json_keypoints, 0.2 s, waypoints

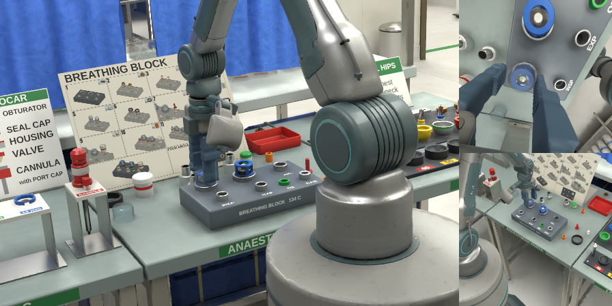R 494 105 85, 0 0 -100, -99 -10 0, 52. Base. Camera -941 559 673, 89 -31 -34, -35 -93 -6
{"arm": {"points": [494.2, 104.1, 204.5, 530.2, 108.4, 84.6, 458.7, 100.9, 84.4]}, "base": [0.0, 0.0, 0.000]}

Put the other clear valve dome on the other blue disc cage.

{"arm": {"points": [493.8, 105.3, 232.3, 529.9, 109.6, 112.4, 458.4, 102.1, 112.1]}, "base": [0.2, 0.1, 0.000]}
